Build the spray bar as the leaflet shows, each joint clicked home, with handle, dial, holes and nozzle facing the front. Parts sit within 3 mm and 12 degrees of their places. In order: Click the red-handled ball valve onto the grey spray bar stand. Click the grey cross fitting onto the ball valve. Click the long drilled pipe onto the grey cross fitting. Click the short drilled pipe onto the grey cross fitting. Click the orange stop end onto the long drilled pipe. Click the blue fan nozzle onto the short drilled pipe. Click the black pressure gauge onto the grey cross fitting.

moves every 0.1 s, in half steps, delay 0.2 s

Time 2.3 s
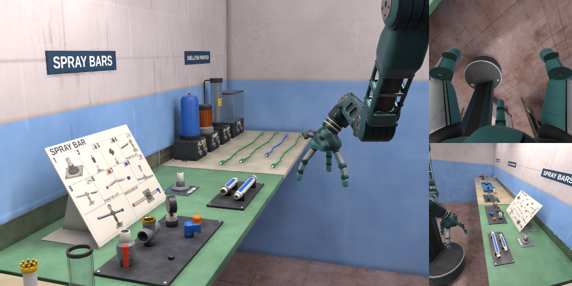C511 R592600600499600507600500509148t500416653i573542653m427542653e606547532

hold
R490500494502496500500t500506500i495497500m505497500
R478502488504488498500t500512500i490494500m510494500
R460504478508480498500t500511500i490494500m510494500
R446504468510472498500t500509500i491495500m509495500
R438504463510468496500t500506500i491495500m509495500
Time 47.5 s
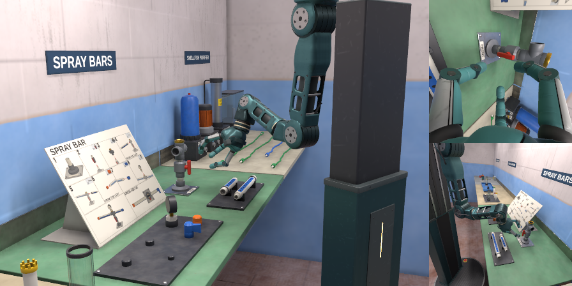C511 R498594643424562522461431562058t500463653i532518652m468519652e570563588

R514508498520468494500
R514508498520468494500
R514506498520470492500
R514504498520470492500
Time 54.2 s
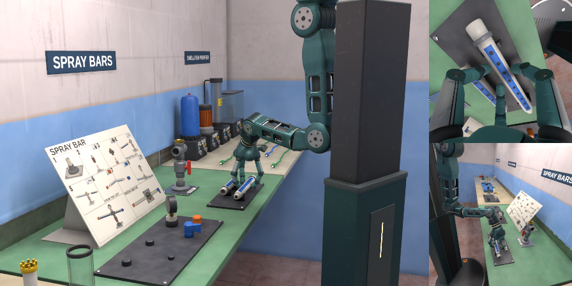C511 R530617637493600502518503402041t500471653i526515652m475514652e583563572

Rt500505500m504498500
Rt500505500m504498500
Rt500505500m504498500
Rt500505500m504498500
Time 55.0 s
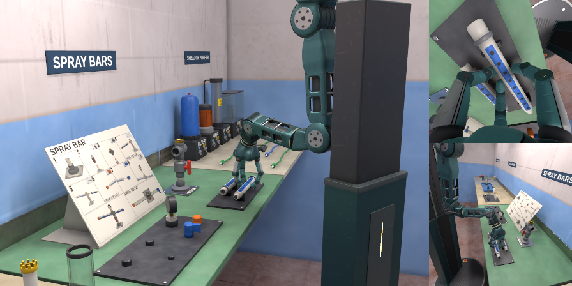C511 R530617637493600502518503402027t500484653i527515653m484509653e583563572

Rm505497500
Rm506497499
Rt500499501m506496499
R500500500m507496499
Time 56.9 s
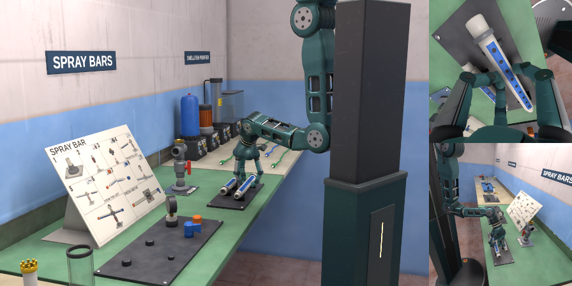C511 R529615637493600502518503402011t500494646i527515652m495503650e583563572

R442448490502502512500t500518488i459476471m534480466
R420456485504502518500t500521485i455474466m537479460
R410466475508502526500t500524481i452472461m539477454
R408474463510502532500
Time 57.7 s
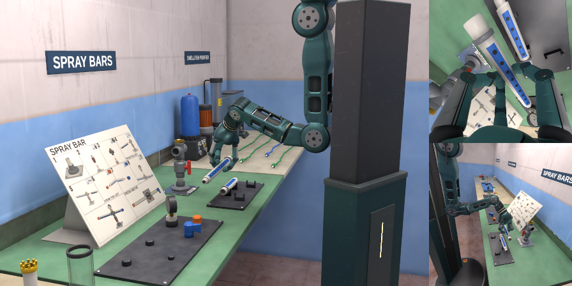C511 R502597629467594511514516402011t500495646i527515652m495503650e581563577

R432488455510498536500
R434488457510496536500
R436486457510496536500
R436484459510496538500
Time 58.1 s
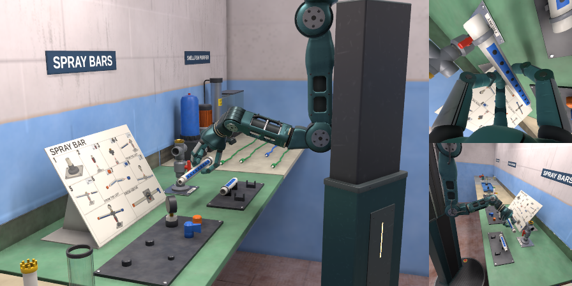C511 R485594619444581519509528405011t500495646i527515652m495503650e583563578

R436482463508494536500t500522484i454473464m538478458
R438482467508494536500t500517489i459476472m533481467
R440480474510494536500t500516490i461477474m532482469
R446478486510494536500t500515490i462478476m531482471
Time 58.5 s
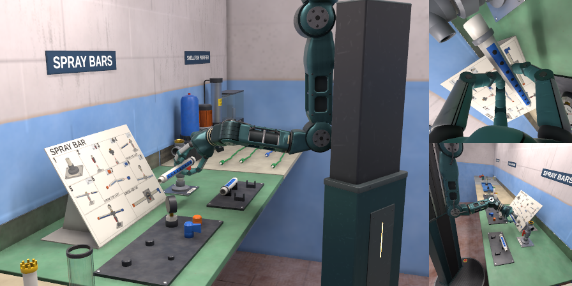C511 R470591610424562522504538407011t500495646i527516652m495503650e581563580

R458476506508496530500t500515490
R472480524506498524500
R490488534
R504494536500500504500
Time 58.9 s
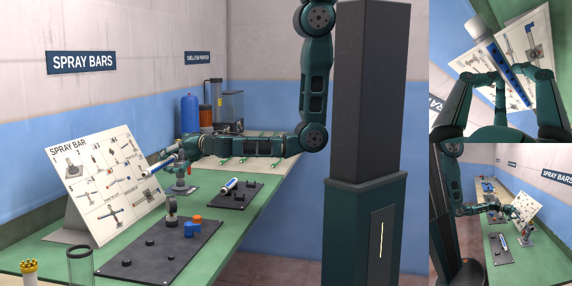C511 R459586608411540523497545411012t500494646i527516652m495503651e575563580

R508498524500500502500
hold
R502500500
Rt500519487i458476471m534480465
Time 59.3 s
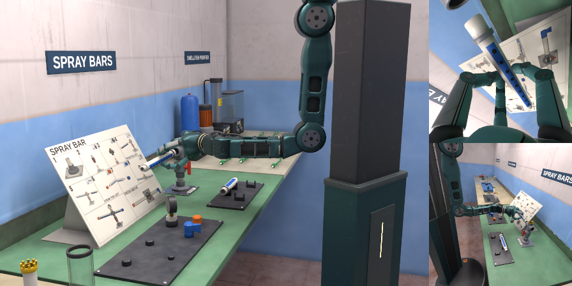C511 R458584614409534523495545411012t500494646i527516652m495503651e575563580

Rt500523482i453473463m538478456
R504500508t500524481i452472461m539477454
R508500516i452472460
R508498518
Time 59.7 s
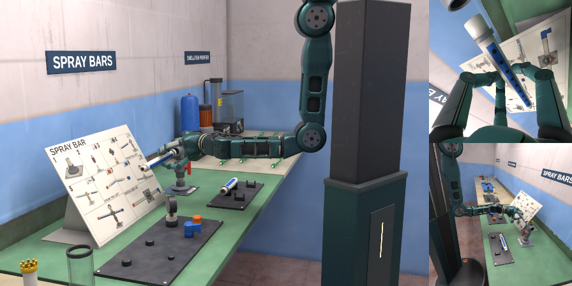C511 R458584614409533523495546411011t500494646i527516652m495503651e575563580

R504498514498500500500
R504500512
R504500512
R504500512
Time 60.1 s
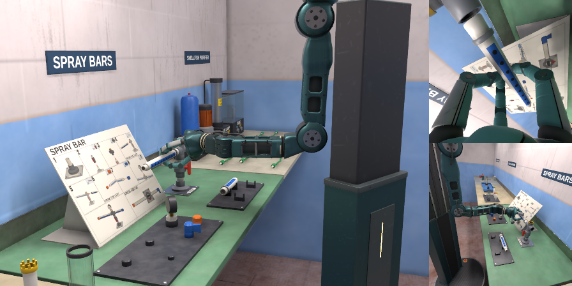C511 R459584617409534522495545411011t500495646i527516652m495503650e576563580

R506500514
R506500514
hold
hold
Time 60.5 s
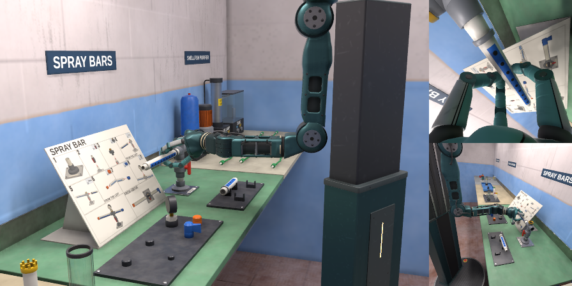C511 R459584618408534522495544411011t500495645i527516652m495503650e576563580

R504498504
R502498496502504498500
R498500488
R494500482
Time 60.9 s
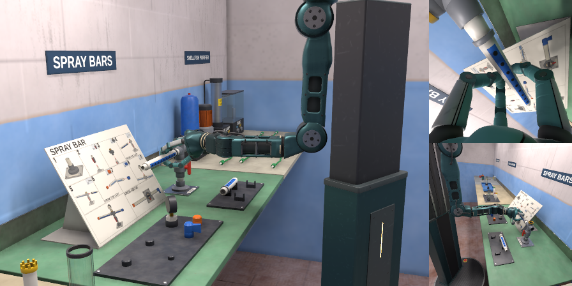C511 R459584618408534522495544411011t500495645i527516652m495503650e576563580

R496500486500498500500
hold
R500500498
hold
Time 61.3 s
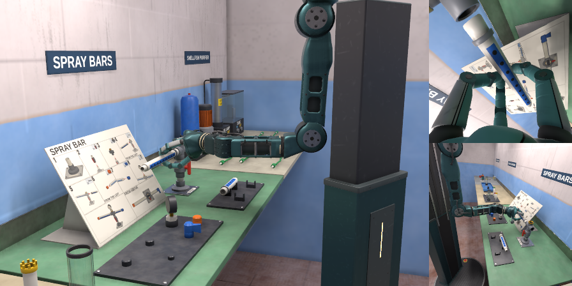C511 R459584616409534523494545411011t500495645i527516652m495503650e575563580

hold
R500498502498498500500
R498498504498496500500
R500500504498496500500
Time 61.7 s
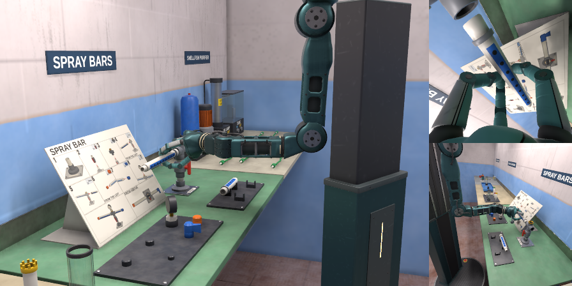C511 R459584616409534523495545411011t500495645i527516652m495503650e576563580

R500500504498496500500
hold
hold
hold
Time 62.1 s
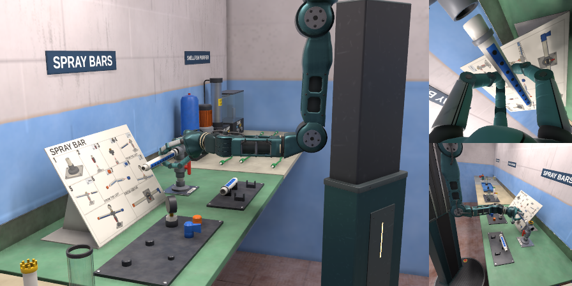C511 R458584616408535519497544410011t500495645i527516652m495503650e576563580

R502500506
R502500510
R504500512
R504500510500502500500
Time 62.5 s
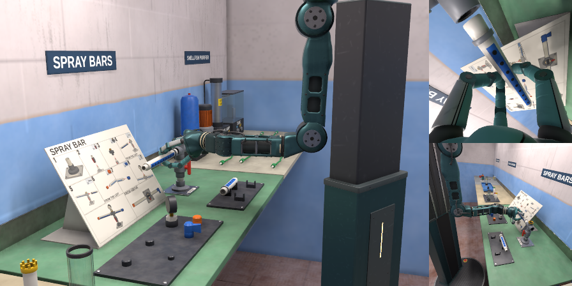C511 R459584617408535519498543410011t500495645i527516652m495503650e576563580

R504500512
R504500512
R502500508
hold
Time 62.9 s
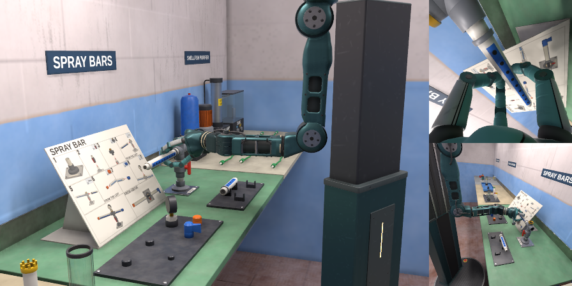C511 R459584620408535520497543410011t500495645i527516652m495503650e576563580

hold
hold
R504498510
R508498522
R510500526
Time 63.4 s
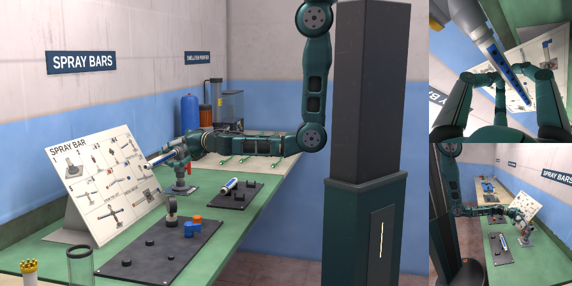C511 R460584621408535520497543410011t500495645i527516652m495503650e576563580

R510500526
R510500524
hold
R508500524
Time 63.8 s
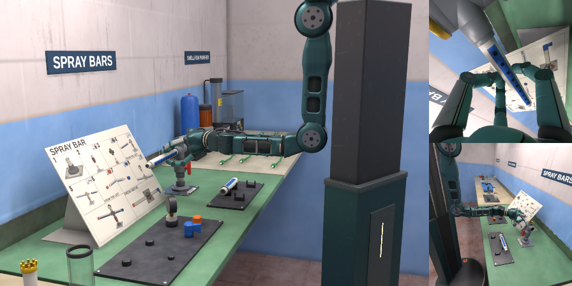C511 R461584623408535518498543410011t500495645i527516652m495503650e577563579

hold
R508500522
R504500516
R502500508
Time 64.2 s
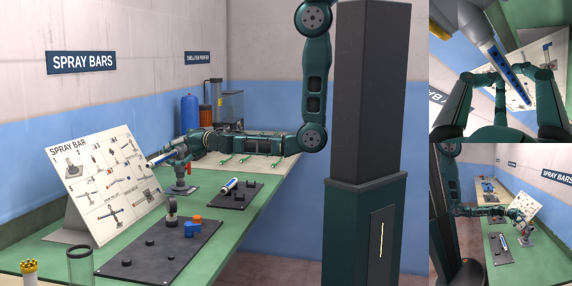C511 R461584623408534518498542409010t500496645i527516652m495503650e577563579

R500500502
R498500496
R498500496
hold
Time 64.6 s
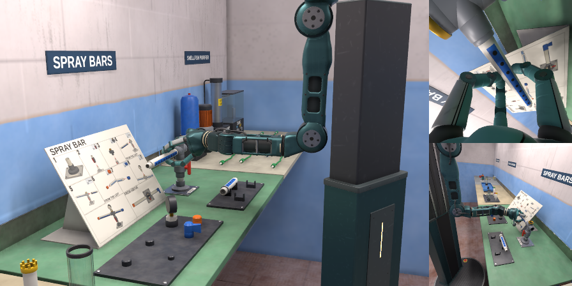C511 R461584623408535520497543410010t500495645i527516652m496503650e577563580

R498500496
hold
R498500496500498500500
R498498498
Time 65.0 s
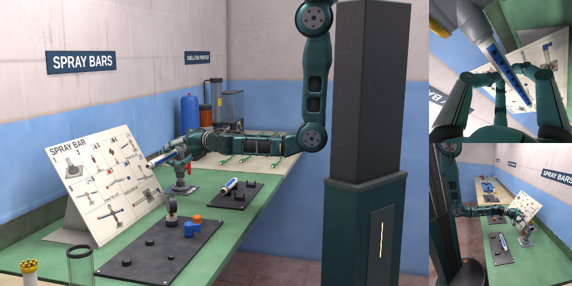C511 R461584622408535520496543410010t500495645i527516652m496503650e577563580

R500498500500500500500t500522483i453473461m538478455
Rt500513491i460477473m529483471
R500500498t500494502i479488491m504498493
R502500500t500480507i495497500m483510502
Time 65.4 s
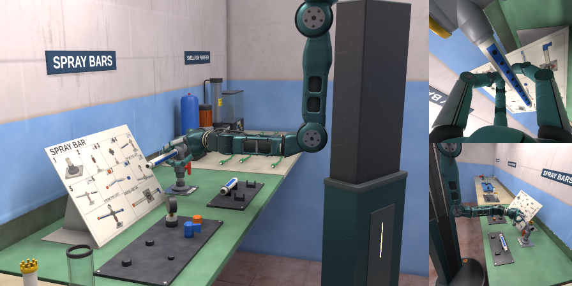C511 R461584622408535520497543410011t500495645i527516652m496503650e577563580

Rt500479506i496498500m480512502
Rt500481505m479512503
Rt500493501i495497499m489506501
R498498500t500499501m498501501
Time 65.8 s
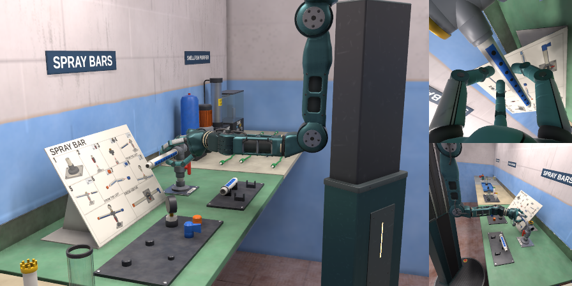C511 R461584622408535520497543410035t500476652i527516653m480511652e577563579

R502496500t500497500i498499498m498501500
R516492496t500491500i503502498m494504500
R532486494i503502498
R548482490i502501499
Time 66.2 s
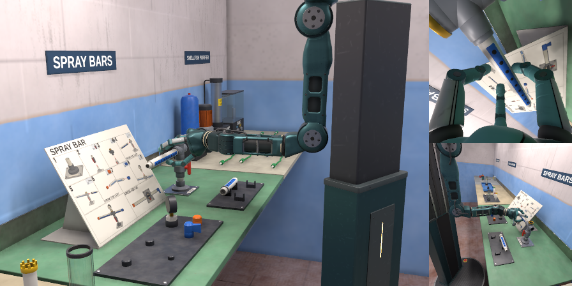C511 R461583622408535520497543410046t500470653i529517653m473515652e577563579

R554482488i502501500
R546484490i502501501
R534488494
R518494498
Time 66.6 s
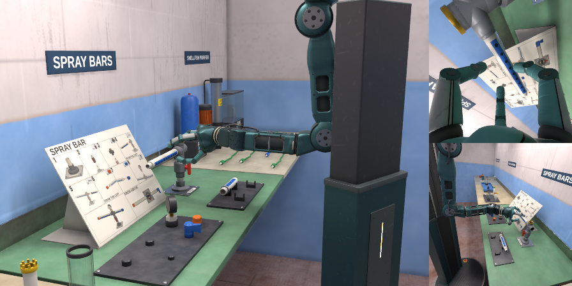C511 R471580620408535520497543410057t500463652i531518652m468519652e586563577

hold
hold
R492500502500506496500
R488498506500510488500
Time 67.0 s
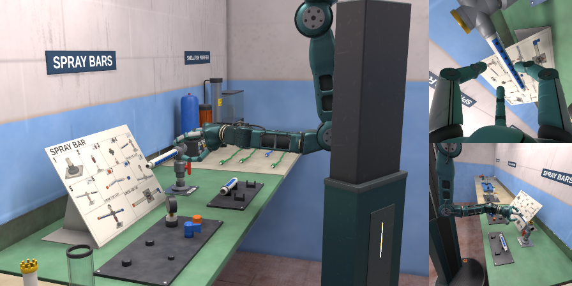C511 R475579619408535520497543410058t500462652i532519653m468519652e591562576

R486500506500512478500
R490500508498514472500
R508500508496512468500
R528498508494510466500
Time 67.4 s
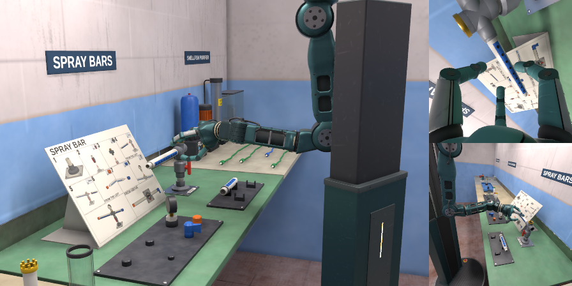C511 R473579621415545527495544410058t500462652i532519653m468519652e587563578

R540496510492508466500
R546496514490506464500
R550498516488504464500
R552496518488502464500
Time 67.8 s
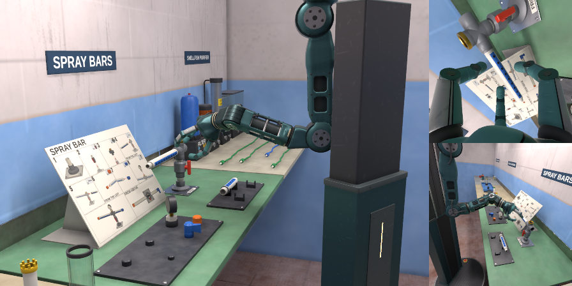C511 R479579623430565529499539408058t500462652i532519653m468519652e583563579

R552494520488502464500
R554494520488500464500
R554494522486498466500
R556494524486498466500
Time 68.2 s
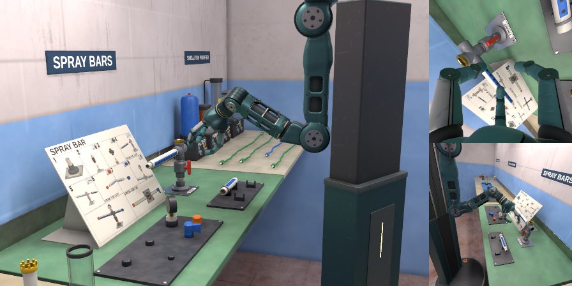C511 R491578626450584523506530405058t500462652i532519653m468519652e579563579

R554492524486498466500
R554492524486498466500
R550492524486498466500
R546492522488498470500
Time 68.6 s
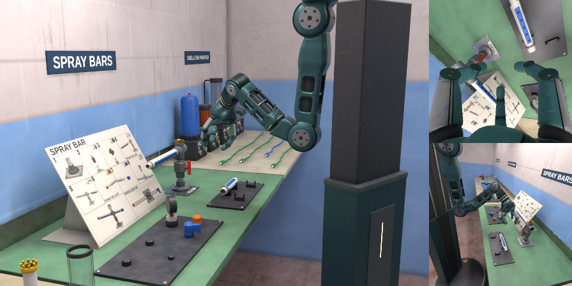C511 R503577631472595512514517402058t500462652i532519653m468519652e571563582

R536492518490498478500
R528494512492498484500
hold
R504500500
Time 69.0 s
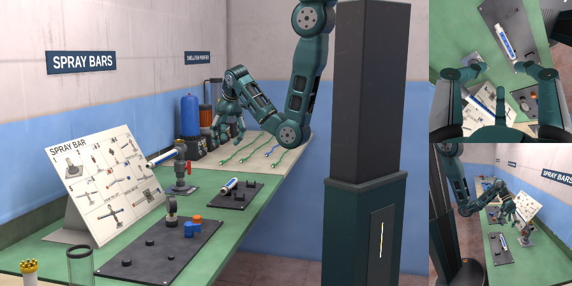C511 R513576635491600503517505402058t500462652i532519653m468519652e564562587

R500500500
hold
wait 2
R500504500
R500514500e498514500
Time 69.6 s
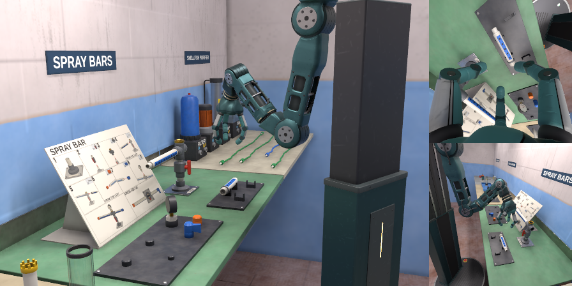C511 R514576635493600502518504402058t500462652i532519653m468519652e563562588

R500530500e498532502
R500544500e500544500
R500554500e504544496
R500552500e504544496
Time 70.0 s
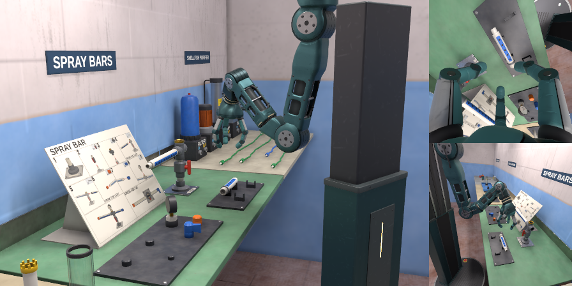C511 R514580635493600502518504402058t500462652i532519653m468519652e563565588

R500546500e502542500
R500542500e500542500
R500540500e498542500
R500540500e498542502
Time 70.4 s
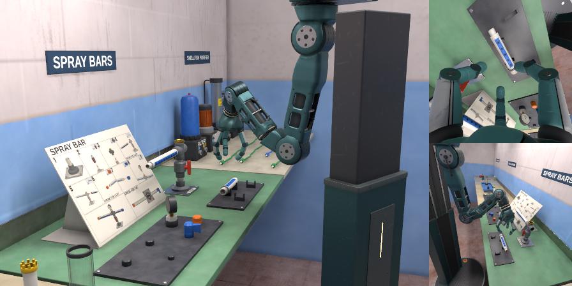C511 R514591635493600502518504402058t500462652i532519653m468519652e564575588

R500538500e496542502
R500528500e492540506
R500512500e492522506
hold
